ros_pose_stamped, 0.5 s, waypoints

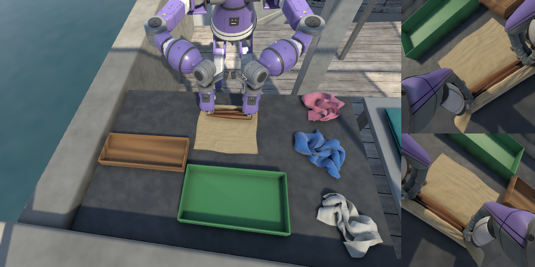R 536 -107 869, -53 5 -85, 84 -8 -53, 0, tips 14 50 121, 20 55 125, 5 55 124, -13 52 122. L 551 54 868, -53 6 -85, -85 8 53, 0, tips 15 -46 122, 21 -57 125, 5 -54 124, -13 -52 122. Base. Camera 1169 -38 1647, -52 -12 -85, -7 99 -11
right_pose: {position: {x: 0.5362, y: -0.1069, z: 0.8691}, orientation: {x: -0.712, y: -0.645, z: 0.186, w: 0.204}}
right_gripper: {position: 0.0000}
right_thumb: {thumb_x: 0.0138, thumb_y: 0.0501, thumb_z: 0.1205}
right_index: {index_x: 0.0200, index_y: 0.0554, index_z: 0.1250}
right_middle: {middle_x: 0.0046, middle_y: 0.0548, middle_z: 0.1240}
right_ring: {ring_x: -0.0127, ring_y: 0.0515, ring_z: 0.1217}
left_pose: {position: {x: 0.5515, y: 0.0536, z: 0.8682}, orientation: {x: 0.646, y: -0.712, z: -0.206, w: 0.182}}
left_gripper: {position: 0.0000}
left_thumb: {thumb_x: 0.0154, thumb_y: -0.0455, thumb_z: 0.1217}
left_index: {index_x: 0.0214, index_y: -0.0570, index_z: 0.1249}
left_middle: {middle_x: 0.0046, middle_y: -0.0538, middle_z: 0.1236}
left_ring: {ring_x: -0.0127, ring_y: -0.0518, ring_z: 0.1216}
base: {forward: 0.0000, left: 0.0000, turn_left: 0.000}

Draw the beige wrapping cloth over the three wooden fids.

right_pose: {position: {x: 0.5589, y: -0.1082, z: 0.8514}, orientation: {x: -0.692, y: -0.628, z: 0.241, w: 0.264}}
right_thumb: {thumb_x: 0.0184, thumb_y: 0.0663, thumb_z: 0.1122}
right_index: {index_x: 0.0201, index_y: 0.0414, index_z: 0.1193}
right_middle: {middle_x: 0.0049, middle_y: 0.0490, middle_z: 0.1211}
left_pose: {position: {x: 0.5743, y: 0.0514, z: 0.8501}, orientation: {x: 0.626, y: -0.692, z: -0.268, w: 0.238}}
left_thumb: {thumb_x: 0.0185, thumb_y: -0.0653, thumb_z: 0.1117}
left_index: {index_x: 0.0201, index_y: -0.0419, index_z: 0.1187}
left_middle: {middle_x: 0.0044, middle_y: -0.0494, middle_z: 0.1213}
left_ring: {ring_x: -0.0127, ring_y: -0.0517, ring_z: 0.1216}
